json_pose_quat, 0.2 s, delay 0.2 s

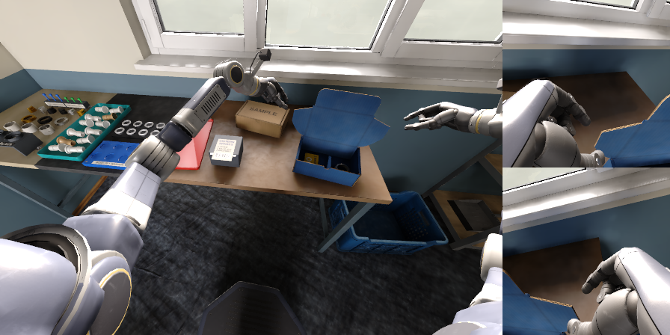R 670 -402 225, 21 73 -65, 96 -28 0, 21, tips 15 21 125, 15 71 126, 6 43 74, -10 40 66, -22 39 59. L 721 -4 225, -2 -75 -66, -100 2 1, 21, tips 15 -22 125, 15 -71 125, 6 -44 74, -10 -40 66, -21 -39 59. Base. Head 10 50. Camera 111 12 576, 63 11 -77, 17 -99 0
{"right": {"position": [0.670, -0.402, 0.225], "rotation": [0.252, -0.727, -0.543, -0.335], "gripper": 0.021, "thumb": [0.015, 0.021, 0.125], "index": [0.015, 0.071, 0.126], "middle": [0.006, 0.043, 0.074], "ring": [-0.010, 0.040, 0.066], "little": [-0.022, 0.039, 0.059]}, "left": {"position": [0.721, -0.004, 0.225], "rotation": [0.296, 0.641, -0.648, 0.286], "gripper": 0.021, "thumb": [0.015, -0.022, 0.125], "index": [0.015, -0.071, 0.125], "middle": [0.006, -0.044, 0.074], "ring": [-0.010, -0.040, 0.066], "little": [-0.021, -0.039, 0.059]}, "base": [0.000, 0.000, 0.000], "head": [0.173, 0.874]}

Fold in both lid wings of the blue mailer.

{"right": {"position": [0.684, -0.388, 0.212], "rotation": [0.251, -0.729, -0.541, -0.337], "gripper": 0.011, "thumb": [0.016, 0.031, 0.123], "index": [0.016, 0.061, 0.124], "middle": [0.006, 0.043, 0.073], "ring": [-0.010, 0.040, 0.065], "little": [-0.021, 0.039, 0.058]}, "left": {"position": [0.738, -0.026, 0.213], "rotation": [0.298, 0.638, -0.644, 0.298], "gripper": 0.008, "thumb": [0.016, -0.033, 0.122], "index": [0.016, -0.060, 0.123], "middle": [0.006, -0.044, 0.072], "ring": [-0.010, -0.040, 0.064], "little": [-0.021, -0.040, 0.057]}, "head": [0.171, 0.874]}
